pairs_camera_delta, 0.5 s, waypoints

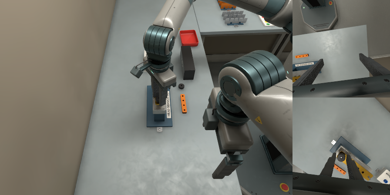R 49 3 730, 6 61 79, -49 -68 55, 37. L 171 128 499, 6 60 79, -1 80 -61, 128. Base. Camera 729, -5 -61 -79

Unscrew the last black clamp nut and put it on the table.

R: position x=+0 y=+0 z=+0 rotation rx=+4.3 ry=+47.2 rz=+61.6 | L: position x=+0 y=+0 z=+0 rotation rx=+0.0 ry=-0.1 rz=+0.1 | base forward=+0 left=+0 turn_left=+0.0
